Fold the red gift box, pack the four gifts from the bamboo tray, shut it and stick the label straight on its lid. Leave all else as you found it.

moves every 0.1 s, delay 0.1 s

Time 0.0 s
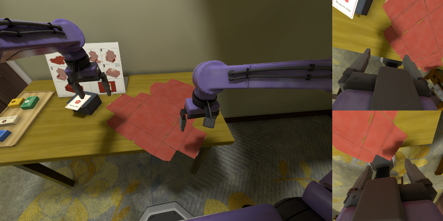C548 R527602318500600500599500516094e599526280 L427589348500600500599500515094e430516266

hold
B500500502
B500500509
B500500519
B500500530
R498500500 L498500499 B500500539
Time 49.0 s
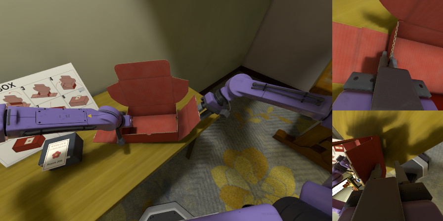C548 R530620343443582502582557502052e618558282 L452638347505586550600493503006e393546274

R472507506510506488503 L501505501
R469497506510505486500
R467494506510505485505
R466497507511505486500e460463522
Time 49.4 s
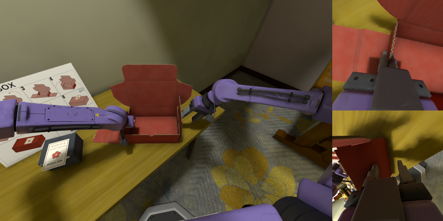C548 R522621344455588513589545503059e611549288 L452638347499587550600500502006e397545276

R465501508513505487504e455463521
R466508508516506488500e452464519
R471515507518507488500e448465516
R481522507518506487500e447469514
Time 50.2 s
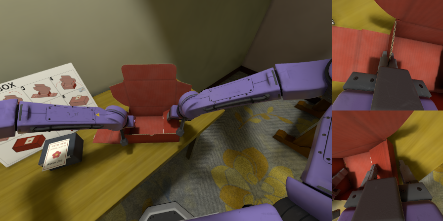C548 R510630348485588544599515503064e581531298 L452638347498587550600500503007e397545276

R508524503502500476485
R509518502
R510510502500500491494
R510503502
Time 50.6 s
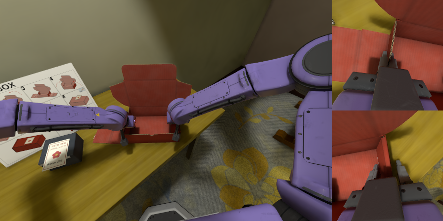C548 R512635349502589546600496503043e569530300 L452638347498587550600500503006e398545276

R511500502500500499487
R511498502
R511498502500501498490
R507497502500501498490e504500499 L498505500500501499500
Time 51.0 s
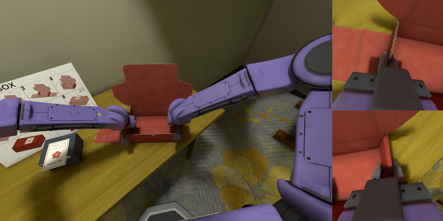C548 R514634348500589546600498504027e571529299 L453638347498587549600501503007e398545277

R504500502500501496490
R503502502500501496490
R502505502500500496490
R502508502500500496490
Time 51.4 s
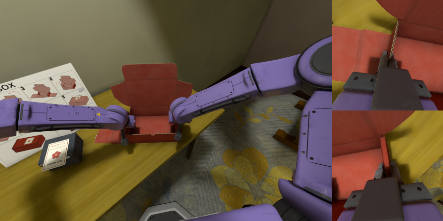C548 R514634349500589546600499503020e572530299 L452638347499587549600500502007e397545277

R501510502500500495490
R501509501500501495490
R501507501500501494490
hold
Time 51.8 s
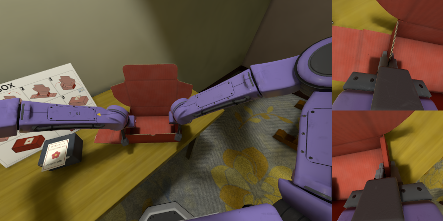C548 R513635349498589546600500504019e572531300 L452638347497587549600501503007e397545277

R500506501
hold
R500506502500500494500
hold
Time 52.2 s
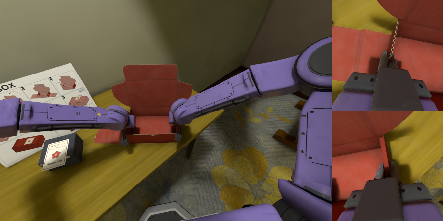C548 R513635349499589546600500503018e572530300 L452638347497587549600501503007e397545277

hold
hold
hold
hold
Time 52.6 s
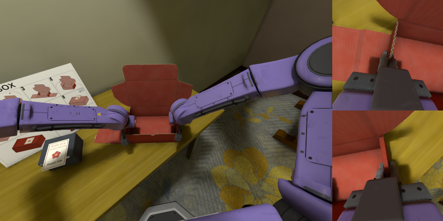C548 R514635349499589546600499503017e571530300 L452638347497587549600501503007e397545277

hold
hold
hold
R497505502500500496515
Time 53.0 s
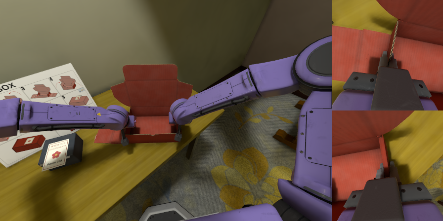C548 R514635349500589546600498503015e571530300 L452638347497587549600501503007e397545277

R497504502500500497511
R499500502
R503495501500500498474
R504494500
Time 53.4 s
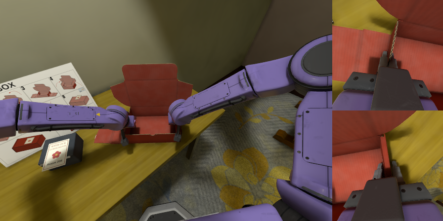C548 R514635349502589546600497503017e571530300 L453638346499587549600500502007e397545276

R503497500 L499505501
R502499500
R500501501500500498500
R500504501
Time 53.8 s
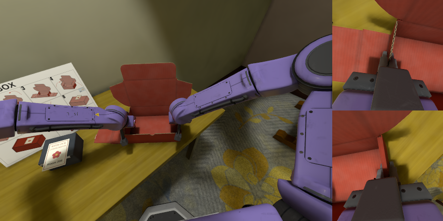C548 R514635349502589546600496503013e571530299 L453638346500587549600499502007e397545276

R500506501
R500506501
hold
R499503501 L498504501
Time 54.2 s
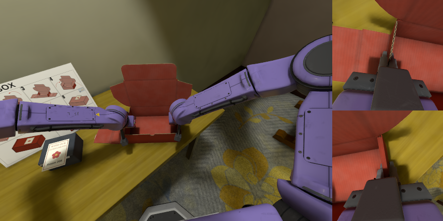C548 R514636349501589546600497503013e570530300 L452638347499587549600500502006e397545276

hold
hold
R498505501500500497508
R498508500
R498512500
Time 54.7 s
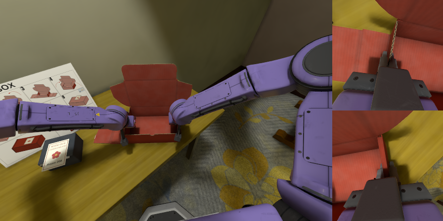C548 R514637349502589546600496503014e570531300 L452638346498587549600501503006e397545276

R498514500e493508507
R498514500
R498514500500500498510
hold
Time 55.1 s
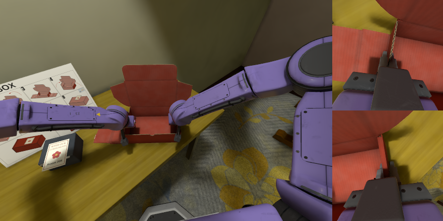C548 R514638349501589545600497504025e570532301 L452638347498587549600501503006e397545277

hold
hold
hold
R498509502502501498490
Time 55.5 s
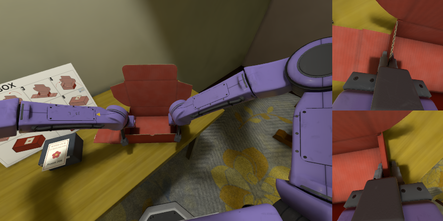C548 R514638349501590544600496504025e570532302 L452638347498587549600501503006e397545277

hold
R498509502
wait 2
R498504501503502502500 L498501499501500499514
R498499500503504504500 L498498497500500499534
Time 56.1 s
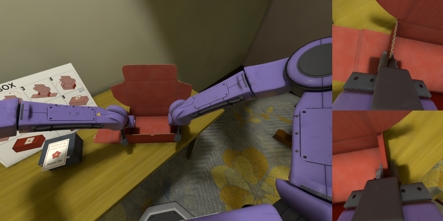C548 R514638349502590544600496504016e570532302 L452638347498587549600501503006e397545277

L499495496
R499499500503503502500 L500491494
R499499500 L501481493497501499500
R500500500502501500493 L502470491493501498507e494487487
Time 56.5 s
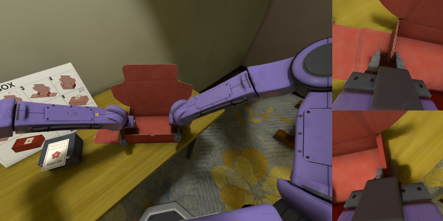C548 R514638348499589545600500501015e572531300 L452637345499587549600500503040e396543274

R500500500 L502456488487502497500e493483483
L502445485483502496495e490484480
L494445484480503493500
L484454486480504490486
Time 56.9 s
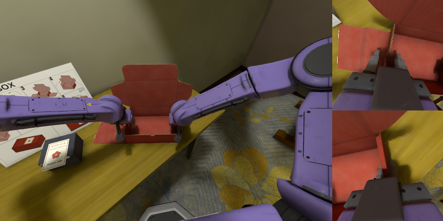C548 R514637348499589545600500501014e572531300 L452624341501593538600498502042e394538269

L465472492481504485500
R501501500 L449488497483504482485
R508500502 L436500501484504480500e461538476
R517499504 L432505503486504479487e466540480
